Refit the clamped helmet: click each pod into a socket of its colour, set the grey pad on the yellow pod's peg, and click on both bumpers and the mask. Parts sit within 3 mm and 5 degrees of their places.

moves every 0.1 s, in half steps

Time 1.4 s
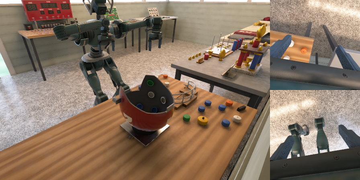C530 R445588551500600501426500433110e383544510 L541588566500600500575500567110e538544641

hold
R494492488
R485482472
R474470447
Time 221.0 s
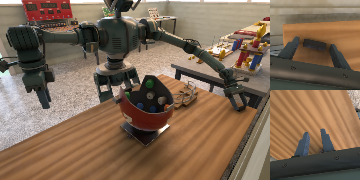C530 R425575358500600500468500595028e387531422 L652634425529571436409500459074e598570521

L504512493
L501504499
L500500500
hold
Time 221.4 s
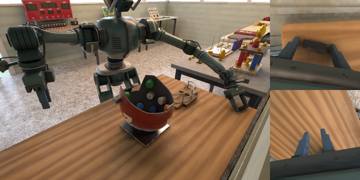C530 R425575358500600500468500595028e387531422 L653635425529571436409500459074e597571519

L500500500500500500460
L500500500500500500460
L500500500500500500460
L500500500500500500460
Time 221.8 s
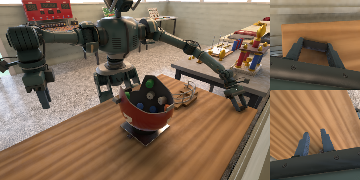C530 R425575358500600500468500595028e387531422 L653635425529571436409500459054e597571519

L500500500500500500460
L500500500500500500490
L500500500500500500490
L500500500500500500490
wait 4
L493480496501500501500
L483458489503498503500
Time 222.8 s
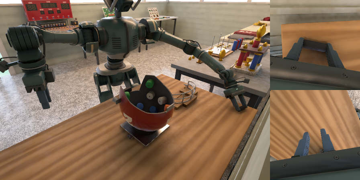C530 R425575358500600500468500595028e387531422 L652634424529571436409500459053e598570519

R500500500 L457442472506498506500
L430440457507500510500
L413440446509498508500
L403444442509498508500e497458466
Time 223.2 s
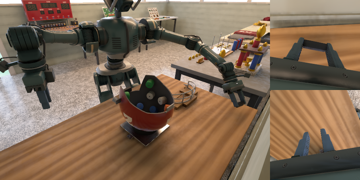C530 R425575358500600500468500595028e387531422 L639621416526576440409498458053e600561518

L403448442506496506500
L401450444504496504500
L399452444504496504500
L399452444503494503500
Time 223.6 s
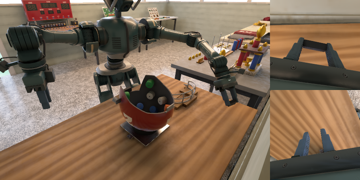C530 R425575358500600500468500595028e387531422 L617610404525579444411497455053e597554508

L397454445501494501500
L396454447500494500500
L396454449499492499500
L397456451499492499500e457472439
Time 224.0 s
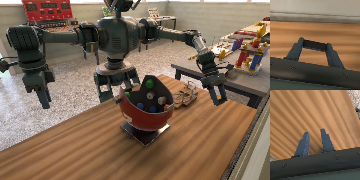C530 R425575358500600500468500595028e387531422 L594599392529579446413497450053e590550496

L394456451499492499500
L393456452497492497500
L395460457496490496500
L395460457494490497500
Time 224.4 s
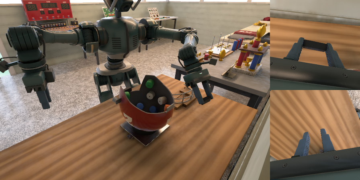C530 R425575358500600500468500595028e387531422 L571589381534577446417498444053e577544482

L390462458496490496500
L388464461494488494500
L393472466493486493500
L401484473494488494500
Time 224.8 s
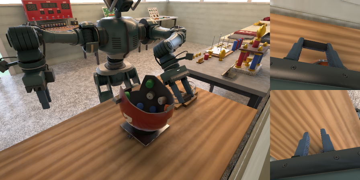C530 R425575358500600500468500595028e387531422 L546582373543573447423499437053e556541470

L423496482496488496500
L448506491499490496500
L473506496500494497500
hold
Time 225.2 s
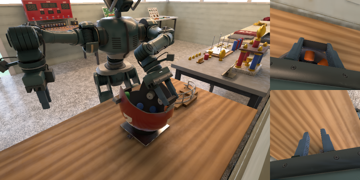C530 R425575358500600500468500595028e387531422 L534582370549571449428500431053e542542465

hold
hold
hold
L500506500
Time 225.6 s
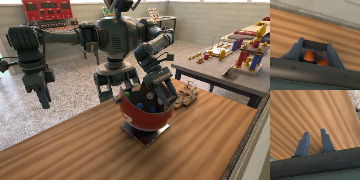C530 R425575358500600500468500595028e387531422 L534582370549571449428500431053e542542465

L501510501499502499500
L501512501
L500512500
L499512499
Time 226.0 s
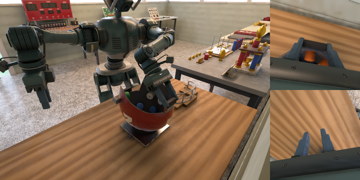C530 R425575358500600500468500595028e387531422 L534584370549570448427500432053e543543465

L500512500
L500508500
L500506500
hold
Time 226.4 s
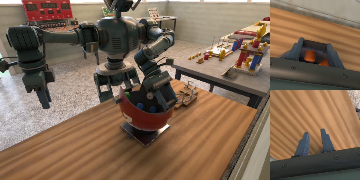C530 R425575358500600500468500595028e387531422 L534586370549570448427500432053e543544465

hold
L500500500
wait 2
L500506500
L500512500
L500514500
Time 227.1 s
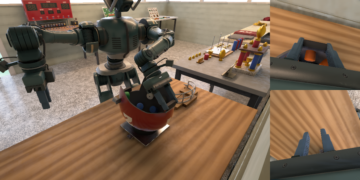C530 R425575358500600500468500595028e387531422 L534587370549570448427500432053e543544465

L500514500
L500514500
L500520500
L500528500
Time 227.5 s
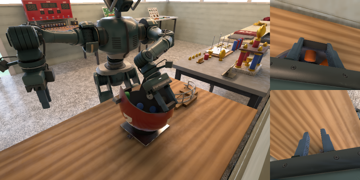C530 R425574358500600500468500595028e387531422 L534588370549569447427500432053e542545465

L500532500
hold
hold
L500524500
L500516500
